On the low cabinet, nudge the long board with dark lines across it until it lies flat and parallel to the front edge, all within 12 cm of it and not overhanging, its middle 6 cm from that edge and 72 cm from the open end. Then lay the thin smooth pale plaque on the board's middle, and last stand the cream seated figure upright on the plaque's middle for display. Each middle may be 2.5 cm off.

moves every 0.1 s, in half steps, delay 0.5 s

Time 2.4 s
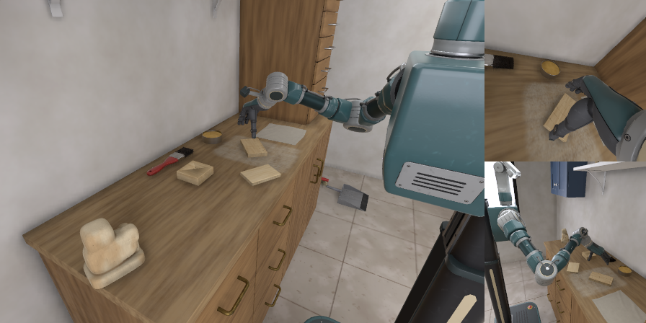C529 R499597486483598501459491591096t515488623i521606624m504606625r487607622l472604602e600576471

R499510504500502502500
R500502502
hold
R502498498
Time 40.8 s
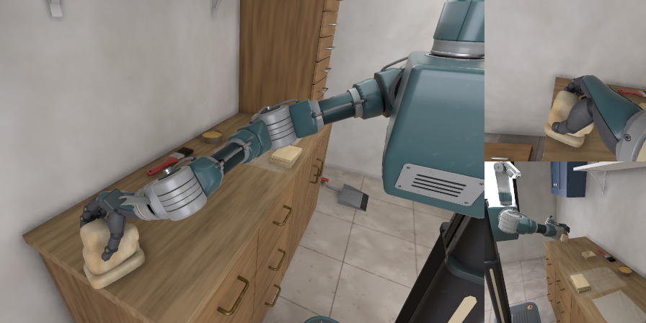C529 R430598342450584479429474566071t515504625i521589625m504589625r487591622l472585609e520562405

Rt500504500i500495500m500495500r500495500l500494500
Rt500504500i500495500m500495500r500495500l500494500
Rt500505500i500501500m499500500r500495500l501495500
Rt500505500i500502500m500501500r500495500l501495500
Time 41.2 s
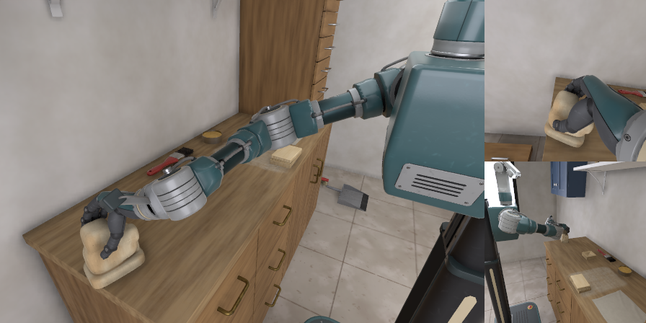C529 R430598342450584479429474566060t515508625i521583625m504583625r487585622l472577609e520562405

Rt500505500r500495500l500495500
Rt500501500r500500499l500495500
Rt501514498i500492499m500496499r500497499l500510500
Rt502528493i500485498m500492498r501496499
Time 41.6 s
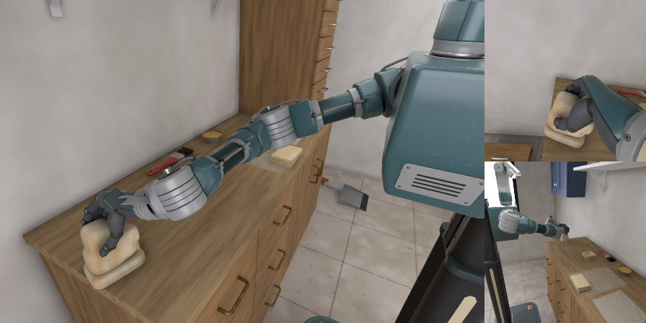C529 R430598342449584479430474566050t515513625i521578625m504578625r487579622l472570609e520562405

R502496502t503538487i500480496m500489497r501495499
R505480503t502536488
R510460510t502537487i499479495m500487497r500494499l500498500
R523436524500498500500
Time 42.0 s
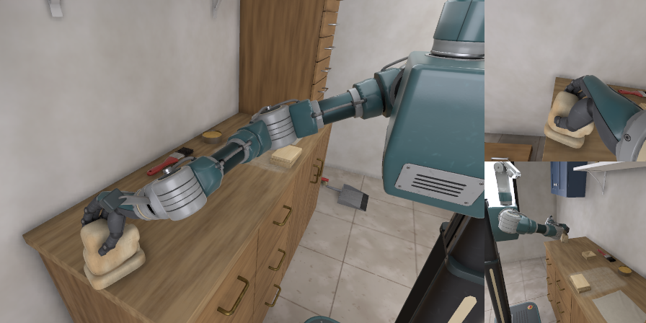C529 R430598342450584479429474566048t515516625i521580625m504579625r487577621l472564609e520562405

R538422542e496458568
R554434561500496500500m501488497e502450591
R564458576e518472602
R572482585500496500500e537506603
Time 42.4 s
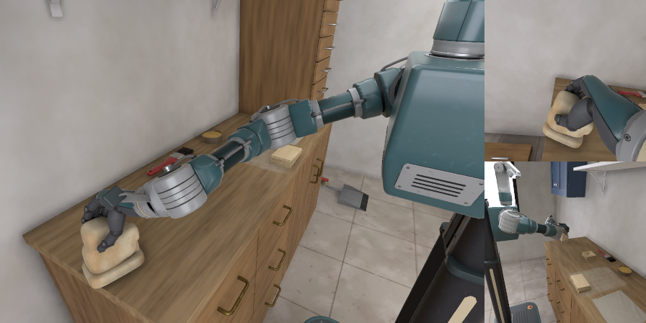C529 R430596343450584479429474566043t516520624i521577625m504577625r488577621l473575609e520562405

R574492586500494500500e549518603
R576498586e555512602
R574498586502496498500e560502599
R574500586502496498500e568500596
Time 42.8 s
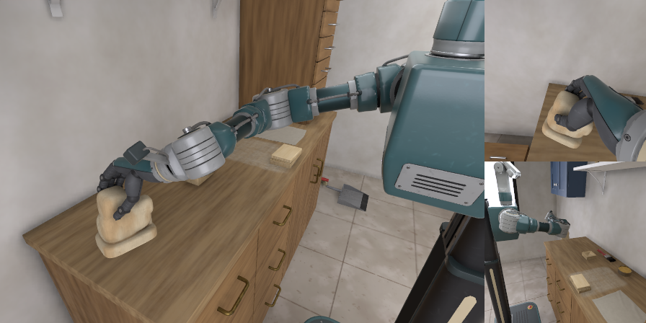C529 R438582353450583477428474565042t516520624i520577625m503577625r487576621l472573609e520554418

R574500586500494498500e577496592
R574500584e585494590
R572498585500496500500e592488583
R572498583500496500500t501537487e604488579
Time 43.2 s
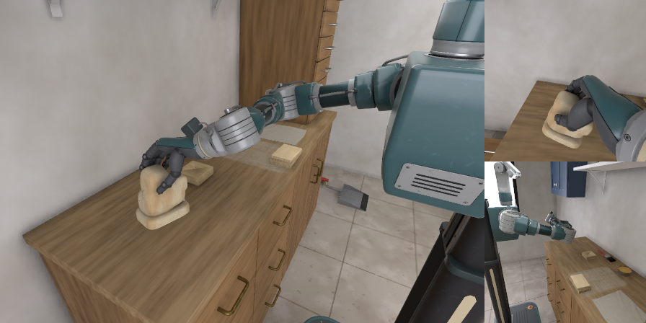C529 R454581371450583476426474562042t516520624i520577625m504577625r487576621l472573609e529556440

R574498582502496498500e611480574
R574498582502496498500e622476568
R572498583500494500500e637474559
R572498583e645470547
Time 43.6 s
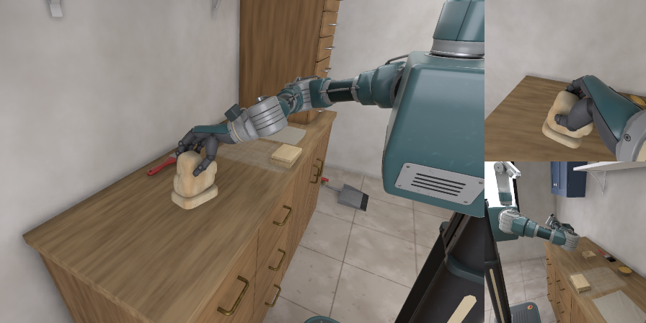C529 R469581390451583474424474560042t516520624i520577625m504577625r487576621l472573609e545555460

R572498583500496498500e648460534
R572496583500496498500e654454519
R572496583500496500500t500537487e657448504
R572498583500496500500
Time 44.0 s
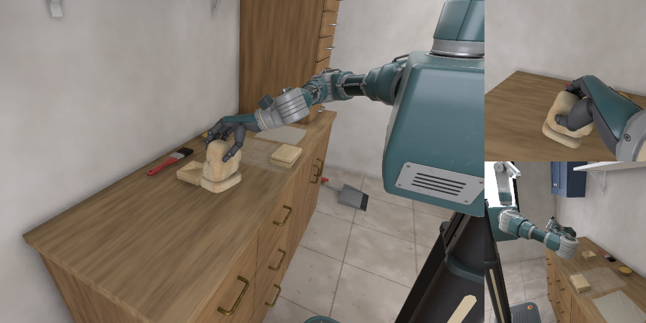C529 R485580408452583473422474557042t516520624i520577625m504577625r487576621l472573609e569552475

R572498583500496500500
R570496583500496500500
R570498583502496500500
R570498583502496498500
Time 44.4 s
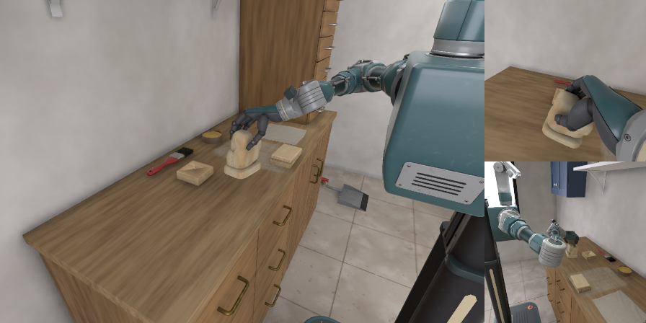C529 R500580426453583471420474555042t516520624i520577625m504577625r487576621l472573609e600544483

R569498579500496498500
R554498561500496500500
R536498542
R528500532500498500500e517466481
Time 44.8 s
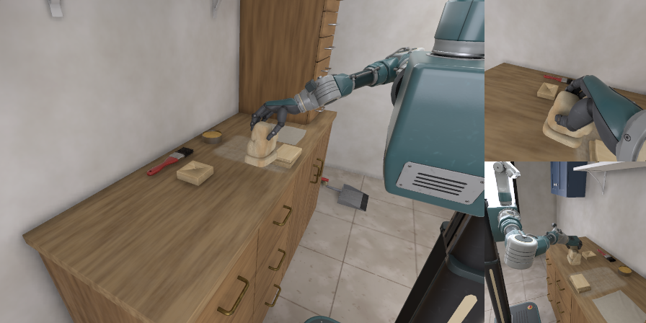C529 R515580444454583470419474552042t515520624i520577625m504577625r487576621l472573609e630533478

R528500530500498500500e509456484
R528500532e498440488
R526502530502500500500e506470487
R520506523e520518486
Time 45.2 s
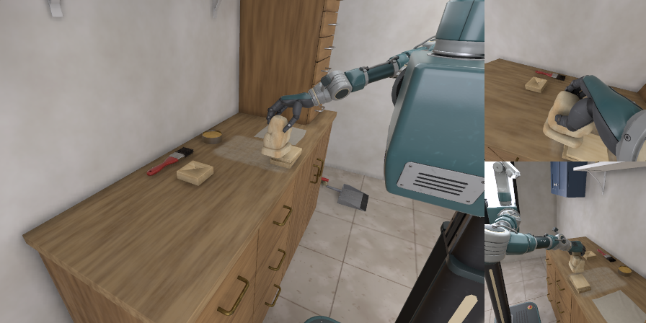C529 R527580459455584469417475550042t515520624i520577625m504577625r487577621l472573609e648523468

R517504517500498500500e528544487
R517504515e526542487
R517504515e518530489
R515504516502498500500e518528489
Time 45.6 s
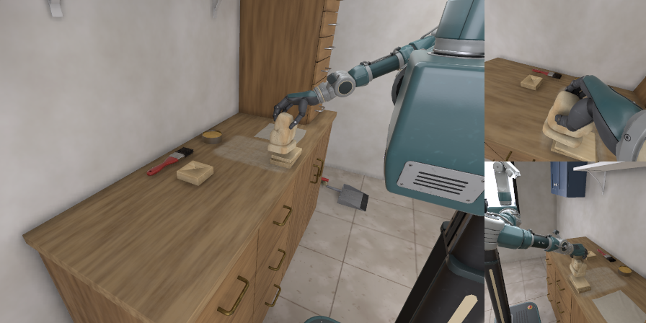C529 R534580468455584468417474549042t515520624i520577625m504577625r487577621l472573609e650514464

R515504514e516524489
R509504506e507516495
R504500501500500500500e502510498
Re498502500
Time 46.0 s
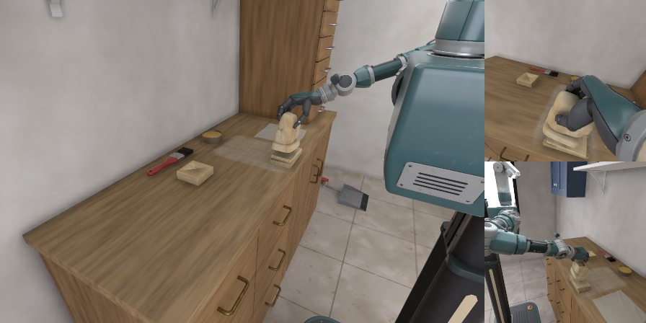C529 R538582472455584468416474549042t515520624i520577625m504577625r487577621l472573609e655518461

hold
hold
hold
hold
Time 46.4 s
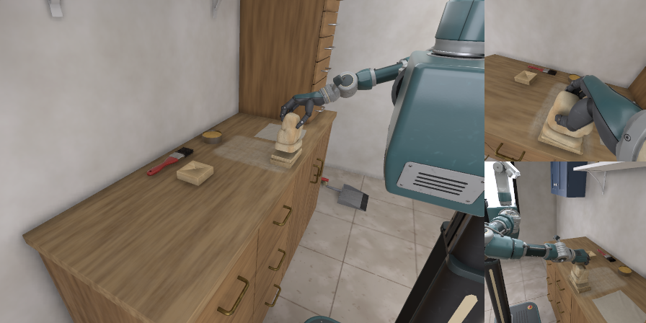C529 R541583475456584468416474548042t515520624i520577625m504577625r487577621l472573609e658522459

R499496496
R497496494
hold
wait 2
R499506494506500501500
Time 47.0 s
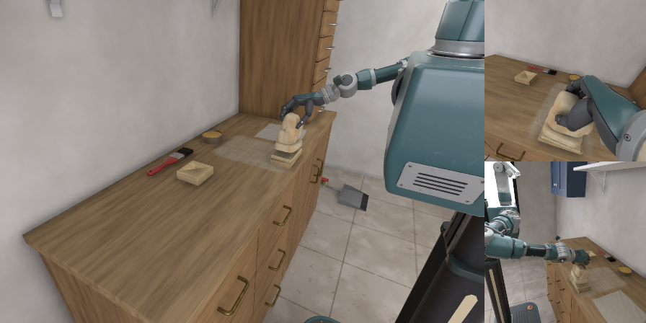C529 R541583475456584468416474548042t515520624i520577625m504577625r487577621l472573609e658522460

R501516492511500502500
R503524491513500504500
R503524493511500502500
R499518494506500501500
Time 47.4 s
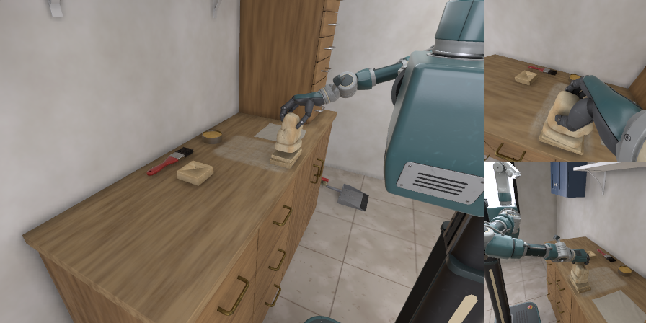C529 R541583475456584468416474548042t515520624i520577625m504577625r487577621l472573609e657522460

R497514496
hold
R501504496
Rt499536488i501479496m501487497
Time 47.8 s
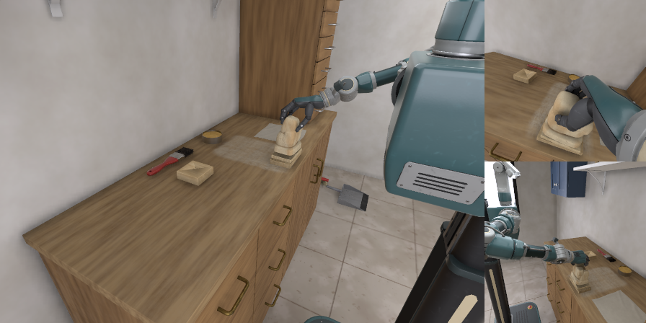C529 R541587475454585473416470546042t515520624i520577625m504577625r487577621l472573609e657522460

hold
R499504496t499528492i500484497m501490497r500496499
Rt499510498i499494499m500496499r500498500
R499502496t500499500i499500500m499500500r500501500l500501500
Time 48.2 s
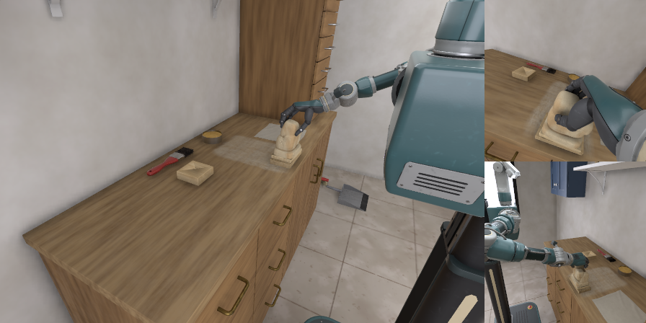C529 R541589475454585475417468545042t516520624i520577625m504577625r487577621l472573609e657523461

R499500496t500498500i499501500m500501500l500502500
Rt500498500i500501500m500501500r500502500l500503500
R499498494t500498500i500502500m500502500r500502500l500503500
R499496494t499494500i500505500m500505500r500505500l500507500
R499494496t499488500i500511500m500510500r500510500l500514500
R500492498t499485500i501514500m500514500r500514500l500515499
R502478500t500484500i501516500m500516500r500514500l500514496
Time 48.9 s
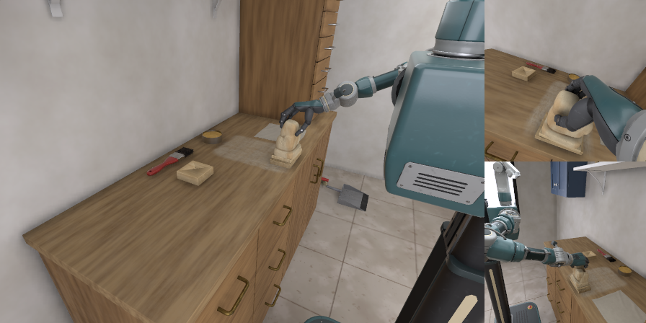C529 R541590475454585475417468545046t516518624i520580625m504579626r487578621l472574609e657523461

R506462501t500484499m500516499r500517500l500513494
R513440504t500487498i500506499l500510495
R521424504t500492499i500504499l500507496
R539420493
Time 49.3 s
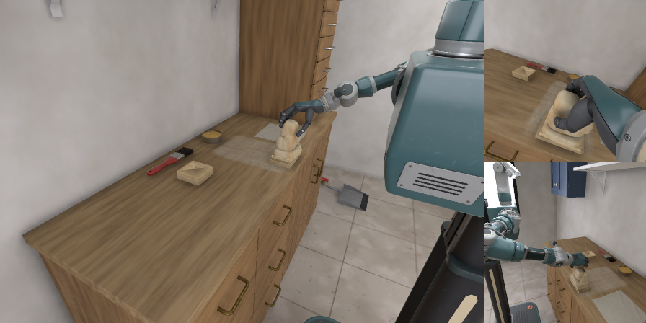C529 R541589475454585475417469545059t516511624i520586625m504585626r487584622l472584610e657523460

R561428477
R576442462
R581456455
R573468456
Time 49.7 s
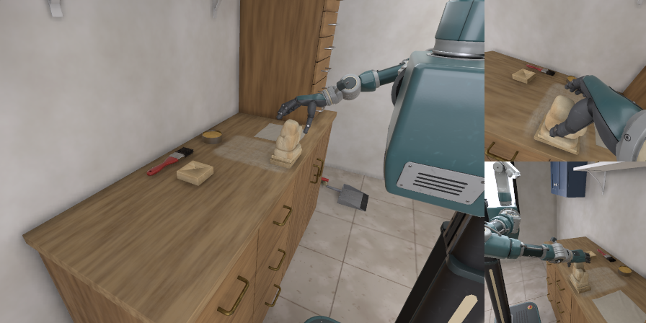C529 R543582476454585475417469545096t515491624i521602625m504605625r487605622l472600605e660521457

R559476465
R537484477
R520490488
R507496495
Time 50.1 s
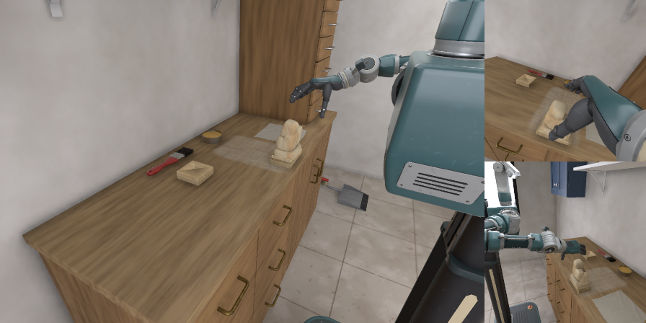C529 R555567472454585475417468545096t515487623i521606624m504606625r487606622l473601604e672520441

hold
hold
hold
hold
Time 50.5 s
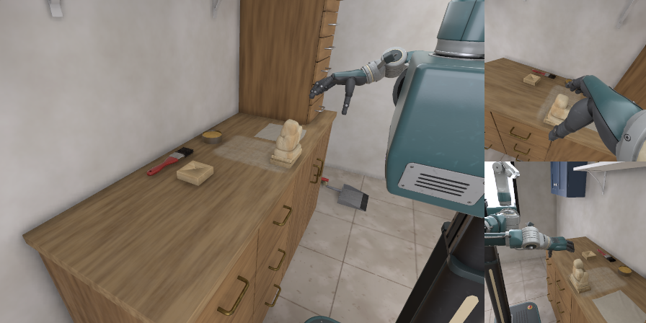C529 R569561465454585475417468545096t515487623i521606624m504606625r487606622l473601604e680524423

R496500501
R496502503
hold
hold
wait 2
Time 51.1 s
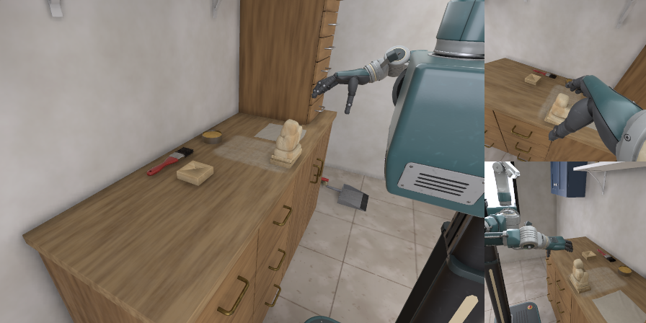C529 R570561464454585475417469545096t515487623i521606624m504606625r487606622l473601604e681524422

hold
hold
hold
hold
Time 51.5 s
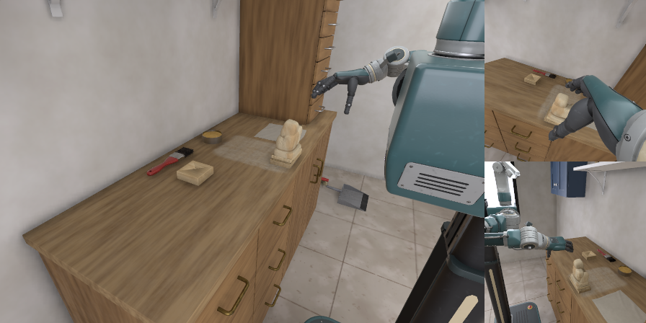C529 R570561465454585475417469545096t515487623i521606624m504606625r487606622l473601604e681525422

hold
hold
hold
hold
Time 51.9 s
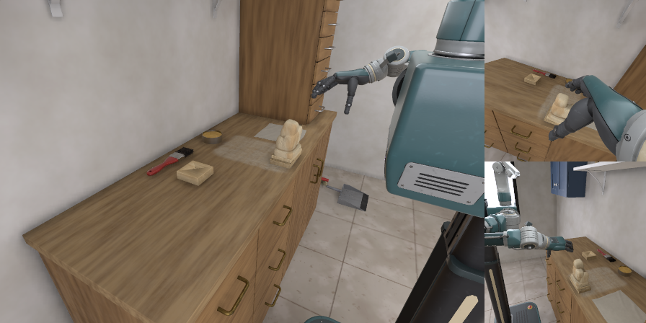C529 R570561465454585475417469545096t515487623i521606624m504606625r487606622l473601604e681525422

hold
hold
hold
hold
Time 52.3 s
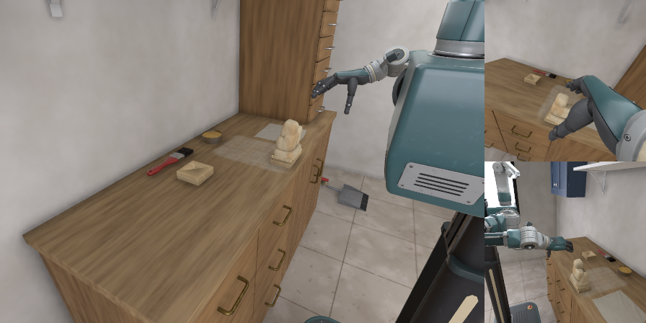C529 R570561465454585475417469545096t515487623i521606624m504606625r487606622l473601604e681525422

done
